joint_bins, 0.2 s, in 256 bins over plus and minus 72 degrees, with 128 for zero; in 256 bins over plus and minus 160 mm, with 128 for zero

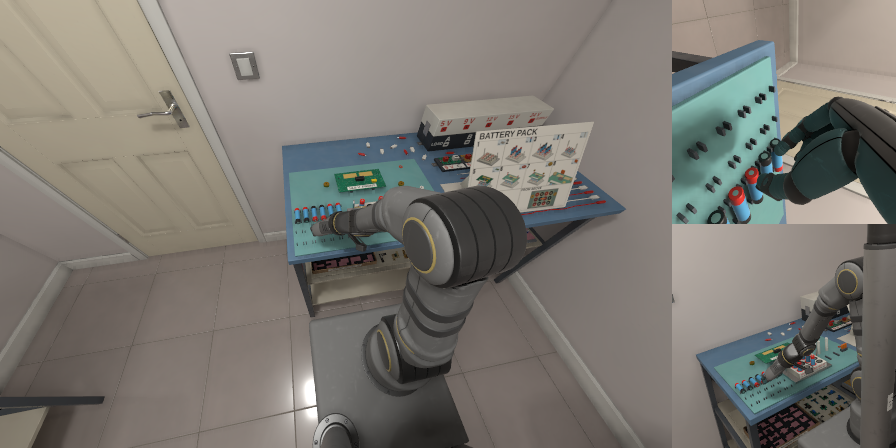R joints 0 5 5 140 -77 -28 -16, 443 109 73, 69 -11 -72, 1 99 -14, 12, tips 13 22 105, 13 57 105, 5 36 62. Torso joints 487. Base. Camera 12 145 652, 60 -11 -79, -18 -98 0

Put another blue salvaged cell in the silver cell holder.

117 136 134 123 156 139 110 39 128 128 128 128 128 128 128 128 128 128 128 128 128
